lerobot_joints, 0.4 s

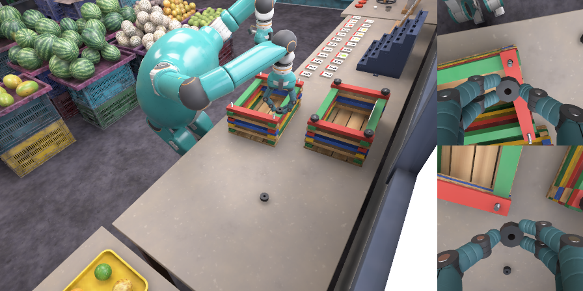R joints 129 67 -73 91 -73 103 -138, 533 -182 998, 0 -1 -100, 97 25 0, 21, tips 0 -19 145, 12 18 146, -12 18 146. L joints 152 71 -89 123 -55 87 151, 366 114 1008, 0 0 -100, 37 93 0, 20, tips 0 18 145, 12 -19 146, -12 -19 146. Torso joints 355. Base. Camera 745 -940 1585, -39 61 -69, 89 45 -10
{"right_j1.pos": 128.9, "right_j2.pos": 66.6, "right_j3.pos": -73.3, "right_j4.pos": 91.4, "right_j5.pos": -72.5, "right_j6.pos": 102.6, "right_j7.pos": -138.2, "right_grip.pos": 16, "right_thumb_x.pos": 0.0, "right_thumb_y.pos": -19.5, "right_thumb_z.pos": 144.6, "right_index_x.pos": 11.5, "right_index_y.pos": 18.2, "right_index_z.pos": 146.1, "right_middle_x.pos": -11.5, "right_middle_y.pos": 18.2, "right_middle_z.pos": 146.2, "left_j1.pos": 152.0, "left_j2.pos": 70.6, "left_j3.pos": -88.7, "left_j4.pos": 123.2, "left_j5.pos": -54.5, "left_j6.pos": 87.2, "left_j7.pos": 150.5, "left_grip.pos": 16, "left_thumb_x.pos": 0.0, "left_thumb_y.pos": 18.1, "left_thumb_z.pos": 145.0, "left_index_x.pos": 11.5, "left_index_y.pos": -18.9, "left_index_z.pos": 146.2, "left_middle_x.pos": -11.5, "left_middle_y.pos": -19.3, "left_middle_z.pos": 146.3, "t1.pos": 355.3, "forward.pos": 0.0, "left.pos": 0.0, "turn_left.pos": 0.0}

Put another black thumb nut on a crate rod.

{"right_j1.pos": 128.1, "right_j2.pos": 66.8, "right_j3.pos": -70.2, "right_j4.pos": 93.6, "right_j5.pos": -72.1, "right_j6.pos": 104.5, "right_j7.pos": -155.4, "right_grip.pos": 4, "right_thumb_x.pos": 0.0, "right_thumb_y.pos": -10.9, "right_thumb_z.pos": 141.6, "right_index_x.pos": 11.5, "right_index_y.pos": 11.5, "right_index_z.pos": 144.0, "right_middle_x.pos": -11.5, "right_middle_y.pos": 12.1, "right_middle_z.pos": 144.2, "left_j1.pos": 152.0, "left_j2.pos": 70.6, "left_j3.pos": -88.7, "left_j4.pos": 123.2, "left_j5.pos": -54.6, "left_j6.pos": 87.1, "left_j7.pos": 150.4, "left_grip.pos": 5, "left_thumb_x.pos": 0.0, "left_thumb_y.pos": 13.8, "left_thumb_z.pos": 144.1, "left_index_x.pos": 11.5, "left_index_y.pos": -15.8, "left_index_z.pos": 145.4, "left_middle_x.pos": -11.5, "left_middle_y.pos": -14.7, "left_middle_z.pos": 145.2, "t1.pos": 355.3, "forward.pos": 0.0, "left.pos": 0.0, "turn_left.pos": 0.0}
